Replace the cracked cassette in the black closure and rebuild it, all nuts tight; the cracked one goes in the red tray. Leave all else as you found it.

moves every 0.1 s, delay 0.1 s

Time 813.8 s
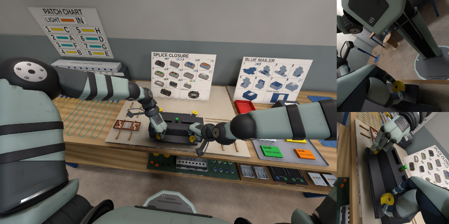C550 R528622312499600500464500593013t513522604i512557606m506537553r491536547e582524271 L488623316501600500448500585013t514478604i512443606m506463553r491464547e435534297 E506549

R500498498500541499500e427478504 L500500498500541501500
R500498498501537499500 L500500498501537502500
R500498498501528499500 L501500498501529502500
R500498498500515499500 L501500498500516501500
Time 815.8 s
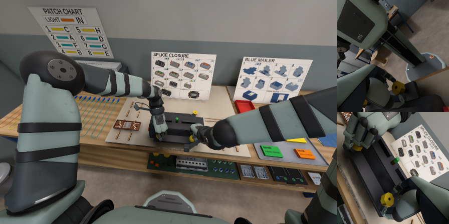C550 R528622312500600499477501597021t512516604i513563606m506537558r491535551e571520272 L488622316500600500460500592021t513484604i513437606m506463560r492466553e444532297 E506549

R500500499500455500500m500499504r500499503e563536493 L499499499500456499500m499500502r500500502
R499499499500452500500m500500502 L498499499500453499500e450511490
R499500499500450500500m500500501 L498499500500451500500m500500501
R499499500501449500500 L498499500500450500500
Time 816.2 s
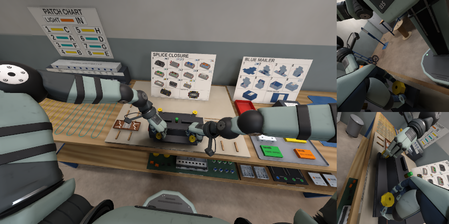C550 R528622312500600499417501556021t512516604i513563606m505537562r491533555e598535269 L487623316500600500408500540021t513484604i512437606m505463562r492466556e418537293 E506549

R500499500501449500500 L499498500500450500500
R500500499500449500500 L499498499500450499500e480500487
R500500499499449500500 L499499499501449500500
R499500499499449500500 L500499499501449500500
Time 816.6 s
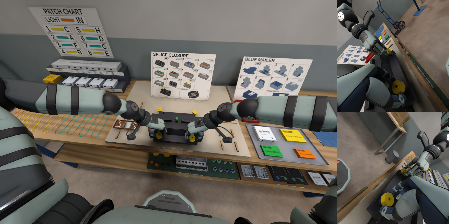C550 R528622313500600500400500495021t512516604i513563606m505537562r491533555e597537273 L487623316500600499403500477021t513484604i512437606m505463562r492466556e410537288 E506549

R499500499500451501500 L501499499501452499500
R500499498500454501500 L501499499500455499500
R500499498500456500500 L501499499500456499500
R500499498500457500500 L501499499500457499500e568472497
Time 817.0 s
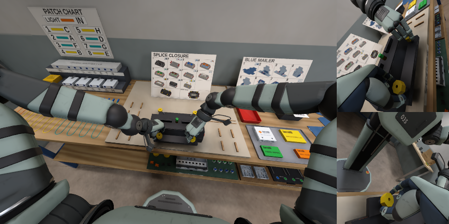C550 R528622313500600500427500432021t512516604i513563606m505537562r491533555e581535282 L487623316500600499439499421021t513484604i512437606m505463562r492466556e419528286 E506549

R500499498500459500500 L502499498500459500500
R500499499500463500500 L502499498500462500500
R500500499500470499500 L501500498500469499500
R500500499500483500500 L500500499500482499500
